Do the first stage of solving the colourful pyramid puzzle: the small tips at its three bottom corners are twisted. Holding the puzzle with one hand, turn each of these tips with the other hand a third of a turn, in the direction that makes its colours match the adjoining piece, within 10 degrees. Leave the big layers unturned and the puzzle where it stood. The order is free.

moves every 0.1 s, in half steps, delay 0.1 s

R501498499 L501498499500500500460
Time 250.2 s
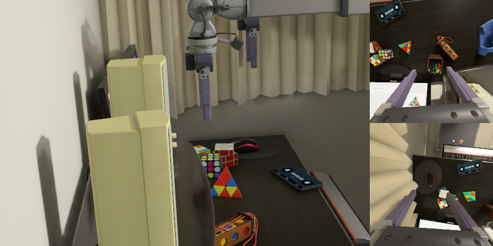C518 R547608717500600500505500400080e572545712 L508608597500600500505500400080e533545598

R499498493499504501500 L503498503501494501460
R497498483496512501500 L506498509504486504460
R491498465490526501500 L510496521511472509500
R485496442484542501500 L514494531518454513460
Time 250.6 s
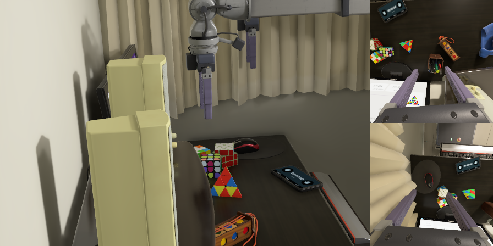C518 R547608714499600498499498400080e572545711 L508608598498600502512502401066e534545598

R479494423479556501500 L518490541527436516460
R476492409475566500500 L522484548534424515460
R473488401472572497500 L525478554541418511460
R472486399469574494500 L525472554547416508466
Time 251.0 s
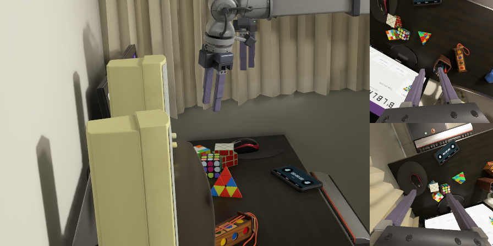C518 R541607695495598482453481414080e570545704 L513606609481596520560527425025e549545598

R470482401468572490500 L525468554549416505500
R472480402468570487500 L523462553552418499500
R470478401466570483500 L522456554558420494500
R472474399465572478500 L523452553564422491500
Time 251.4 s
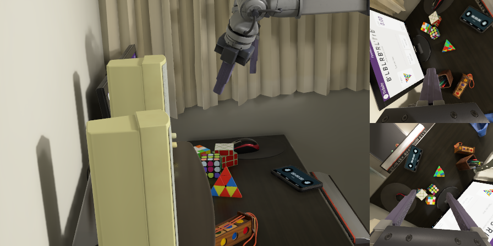C518 R535604675490593464416473453080e567545696 L517599620464585538588545484000e565545598

R470472398465572475500 L525446554568424487500
R472468399462570473500 L525442554572426483500
R474468408465562473500 L523442550570436480500
R476470418468554473500 L522444543565446478500
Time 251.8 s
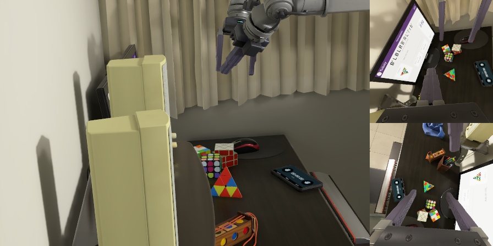C518 R529599656485585450401483499080e564545689 L522589630450570551586529543000e576545599

R481476437475542477500 L516454534553460482500
R488482459482528484500 L511468523536474488500
R496488479490514493500 L507482513518486493500
R499492493494506497500 L504490504509494497500
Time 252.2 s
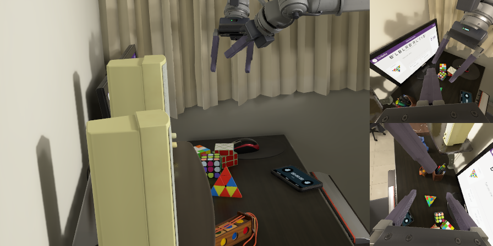C518 R526595644483579441404500528080e562545683 L525582636443558559572501569000e585545601

R501496499
hold
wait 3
L501498501
hold
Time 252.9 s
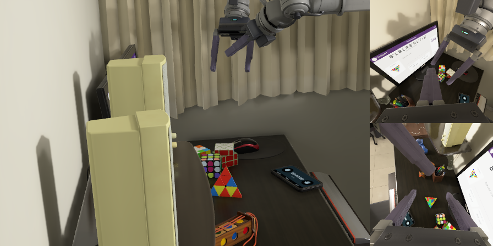C518 R526594644483578440404500528080e562545683 L525581636443557559572500570000e586545600

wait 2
R501500501 L503500500
R501508501e500510500 L503506500e500510500
R500518500e500520500 L500518500e500520500
R500528500e500530500 L500528500e500530500
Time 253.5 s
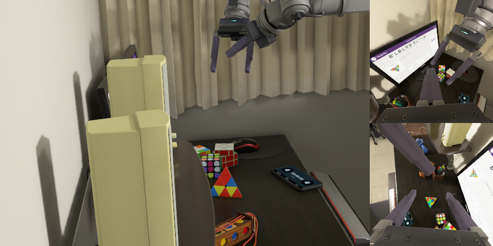C518 R526596644483578440404500528080e562547683 L525583636443557559572500570000e586547601

R500538500e501538499 L500538500e500538500
R503546500e500544497 L501546501e499544501
R503554500e500546494 L500554500e497546503
R500558500e499548493 L501558499e497548503
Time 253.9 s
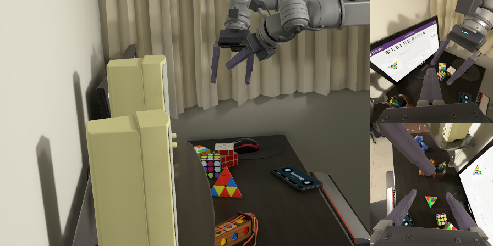C518 R526604644483578440404500528080e562553683 L525591636443557559572500569000e586553601

R500558500e497546494 L501556499e499546501
R501552499e500546497 L501550501e500546500
R503552500e500546497 L501550501e499546501
R500552500e500546500 L500550500e500546500
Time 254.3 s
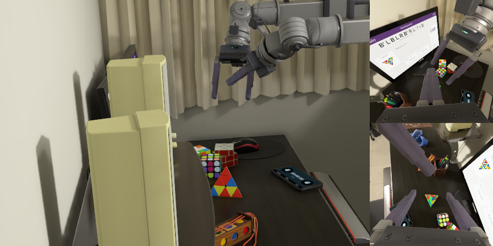C518 R526615644483579442404500528080e562564682 L525602636444558559572500569000e585564601

R500552500e499546499 L501550499e500546500
R500552500e500546500 L501550499e500546500
R501552501e501546499 L503550500e500546500
R501552501e501546499 L500550500e500546500
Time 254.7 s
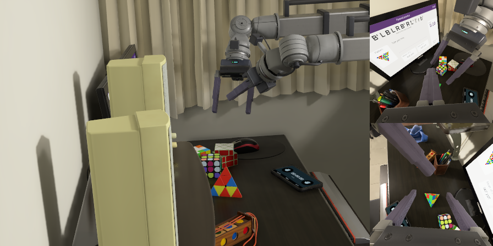C518 R526625644483579442404500528080e562574682 L525611636444558558572500570000e585574601

R501552501e501546499 L500550500e500546500
R501554499e500546497 L500550500e499546501
R501552499e500546497 L501550501e500546500
R500552500e500546497 L501550501e500546500
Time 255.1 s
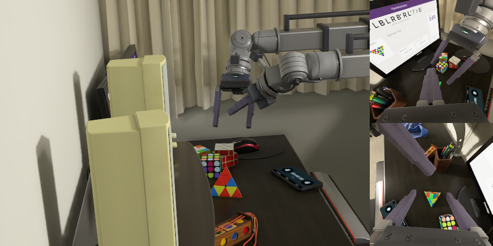C518 R526636644483579442404500528080e562586682 L525623636444558558572500569000e585586601

R501552501e500546500 L501550499e500546500
R501550501e500546500 L501548499e500546500
R500552500e500546497 L501552499e500546500
R500552500e500546497 L501550501e499546501
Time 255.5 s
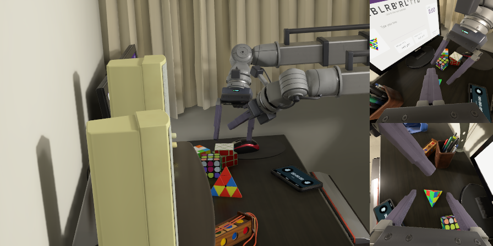C518 R526646644483579441404500528080e562596683 L525633636444558558572500570000e585596601

R500550500e501546499 L501548501e499546501
R503546500e501546501 L500542500e501546499
R501536501e503544506 L500534500e503544497
R500524500e503530503 L500524500e501530499
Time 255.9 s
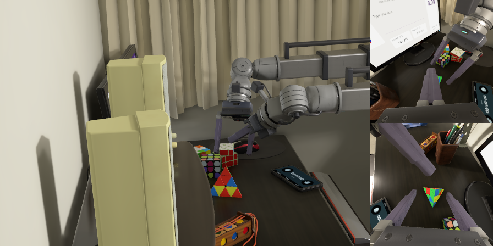C518 R526654644483579441404500528080e562603683 L525641636443557559572500569000e585603601

R500512500e500514500 L501510501e501514499
hold
L501498499
hold
hold
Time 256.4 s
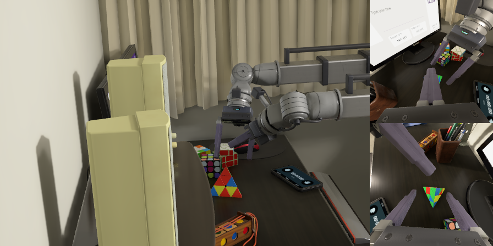C518 R526657644483578440404500528080e562608683 L525643636443557559572500569000e586608600

hold
R500502500 L501502501
R500514500e500516500 L501514501e501516501
R501532501e500532500 L501530501e500532500
R501548501e500542497 L500546500e499542501
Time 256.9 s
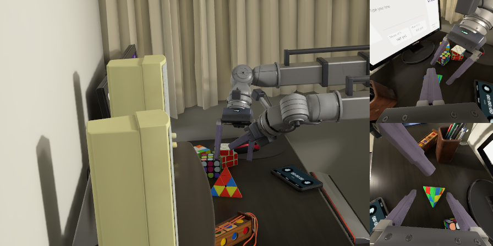C518 R526659644483578440404500528080e562609683 L525645636443557559572500570000e586609601

R500558500e499548493 L500558500e497548503
R501556499e499548493 L500556500e497548503
R501554499e499546496 L500554500e499546501
R501552501e500546497 L501550499e500546500
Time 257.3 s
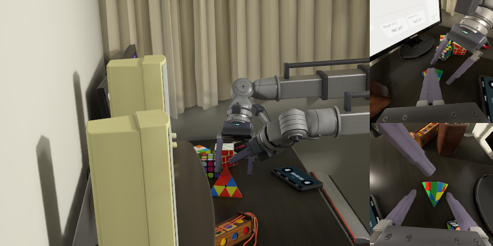C518 R526671644483579441404500528080e562621683 L525658636444558558572500570000e585621601

R500546500e500546503 L503542500e503546497
R500530500e503538506 L503528500e506538497
L500510500
hold
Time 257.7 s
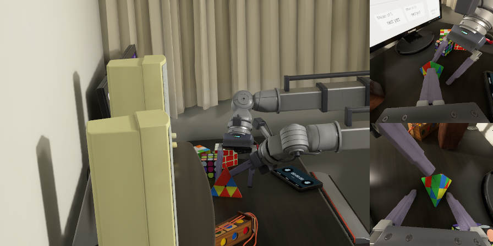C518 R526677644483578440404500528080e562628683 L525664636443557559572500570000e586628600

hold
hold
hold
R507500496 L496498507
R510500493 L490498513
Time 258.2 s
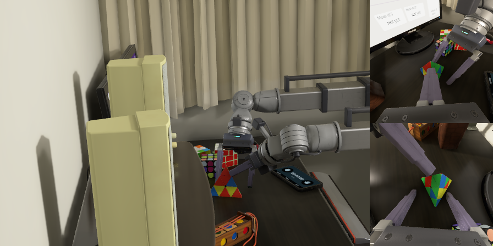C518 R526677644483578440404500528080e562628683 L525664636443557559572500569000e585628601

L488496514501500501500
R501498499500500500500 L491492508
R499498501 L491488508503500503500
R499498501 L490486513504500504500
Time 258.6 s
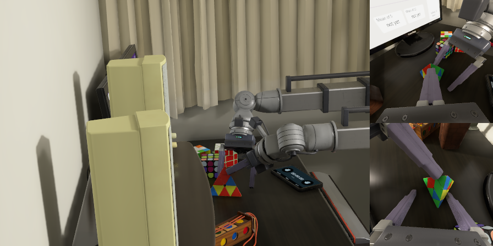C518 R527677643482578440404500528080e563628683 L523663638442556560572500570000e584628602

R499498501 L487486515504500504500
R499498501 L486486517504500504500
R499498501 L483488517504500504500
R499498501 L484488518
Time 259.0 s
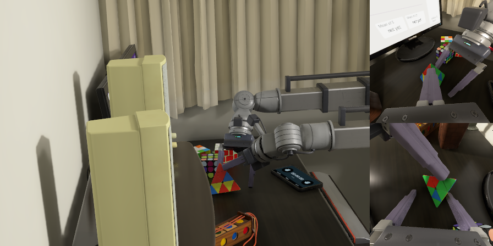C518 R526677644482578440404500529080e562628683 L520661642440552562572500570000e582628604

R499498501 L486490517503500503500
R499498501 L487494513
R493496501499496504500 L491496508
R487492501498490510500 L496496504
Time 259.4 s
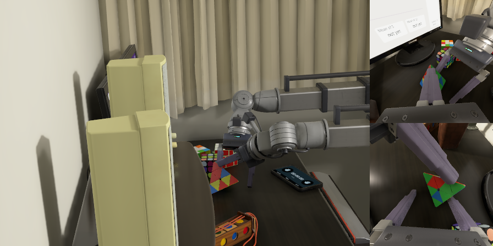C518 R526677644483578440404500528080e562628683 L517659644440550562572500570000e580628606

R479490498498484516500
R473488495498478518500
R476488495498476521500
R483488497498476524500
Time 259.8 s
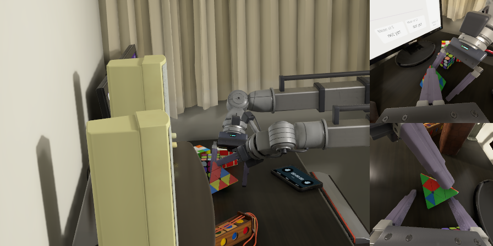C518 R521675644482575437402488514080e557628685 L517659645440550562572500570000e579628606

R487484490495476524500
R490482481494478523500
R495488486497484517500
R499496496501490510500
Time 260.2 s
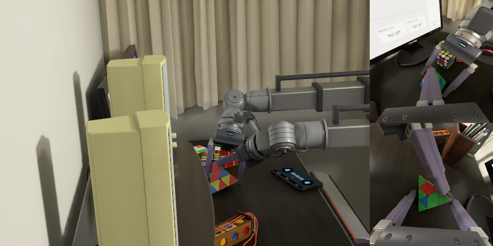C518 R518673641480571433404473500080e556628685 L517659645440550562572500570000e579628606

R501500501503494506500
hold
hold
hold
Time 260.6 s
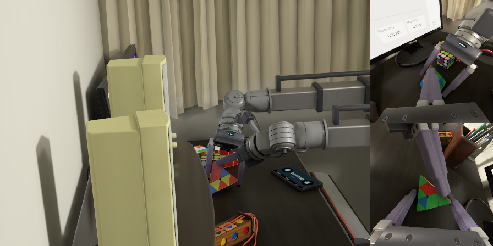C518 R518673642480571433405470497080e556628685 L517659645440550562572500570000e579628606

R500496500496498493494
R500492500493496490500
R499494501494496491500
hold
R500498500500500500494
